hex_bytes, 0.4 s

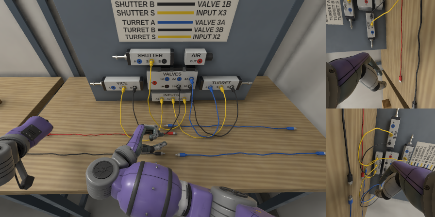R -5 428 285, 85 43 30, -27 -14 95, 9, tips 15 29 124, 16 64 125, 6 44 74, -10 41 66. L -426 403 290, -72 58 39, -44 6 -90, 9, tips 15 -29 124, 15 -65 125, 6 -43 74, -10 -40 66. Base. Head 0 45. Camera 527, 0 70 71, 100 0 0

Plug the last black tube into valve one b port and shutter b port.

97E7C57DA9E88DB7E9E7A80080080080080080080080080080080080068EA4EB8E63B7D070EE82800800800800800800800800800800800800800800800800800
